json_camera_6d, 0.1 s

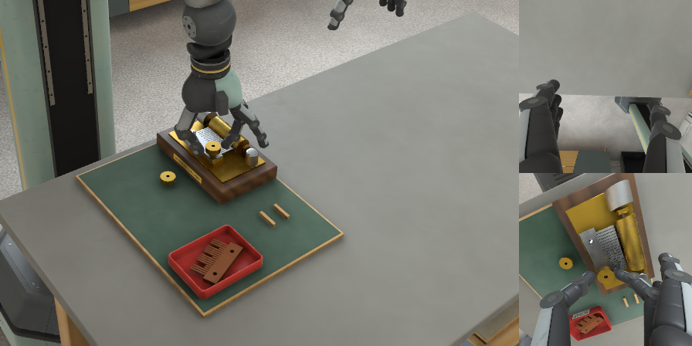R -76 -48 1198, -2 74 68, 93 -24 29, 29, tips 0 -25 145, 23 82 144, 0 22 146, -23 80 144. L 198 -303 1378, -9 75 65, -80 34 -50, 126, tips 0 76 145, 23 -74 147, 0 -74 147, -23 -74 147. Base. Camera 830, 8 -75 -65
{"right": {"position": [-0.076, -0.048, 1.198], "rotation": [-0.378, -0.632, 0.676, 0.925, -0.241, 0.292], "gripper": 0.029, "thumb": [0.000, -0.025, 0.145], "index": [0.023, 0.082, 0.144], "middle": [0.000, 0.022, 0.146], "ring": [-0.023, 0.080, 0.144]}, "left": {"position": [0.198, -0.303, 1.378], "rotation": [0.595, 0.563, -0.573, -0.799, 0.338, -0.497], "gripper": 0.126, "thumb": [0.000, 0.076, 0.145], "index": [0.023, -0.074, 0.147], "middle": [0.000, -0.074, 0.147], "ring": [-0.023, -0.074, 0.147]}, "base": [0.000, 0.000, 0.000]}

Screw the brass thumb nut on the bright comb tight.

{"right": {"position": [-0.076, -0.047, 1.197], "rotation": [-0.780, -0.462, 0.422, 0.625, -0.537, 0.566], "gripper": 0.030, "thumb": [0.000, -0.025, 0.145], "index": [0.023, 0.094, 0.136], "middle": [0.000, 0.023, 0.146], "ring": [-0.023, 0.093, 0.136]}, "left": {"position": [0.198, -0.303, 1.378], "rotation": [0.595, 0.563, -0.573, -0.799, 0.337, -0.498], "gripper": 0.126, "thumb": [0.000, 0.076, 0.145], "index": [0.023, -0.074, 0.147], "middle": [0.000, -0.074, 0.147], "ring": [-0.023, -0.074, 0.147]}, "base": [0.000, 0.000, 0.000]}
